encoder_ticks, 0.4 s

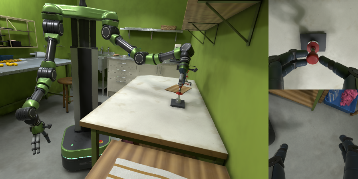R joints 10 24 45 13 -95 -6, 564 -246 585, 29 20 -94, 95 -21 24, 126, tips 0 -75 146, 12 74 147, -12 74 147. L joints 41 56 55 40 -100 111, 642 613 983, 0 0 -100, 77 -63 -1, 24, tips 0 21 129, 12 -20 131, -12 -20 131. Torso joints 557. Base. Camera 1463 39 1236, -91 28 -30, 28 96 7
2162,2318,2563,2192,966,1978,126,0,-75,146,12,74,147,-12,74,147,2512,2689,2670,2500,911,3309,24,0,21,129,12,-20,131,-12,-20,131,557,0,0,2048

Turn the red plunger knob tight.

2162,2319,2562,2192,966,1978,126,0,-75,146,12,74,147,-12,74,147,2475,2585,2874,2223,1108,3858,22,0,18,129,12,-18,131,-12,-18,131,557,0,0,2048
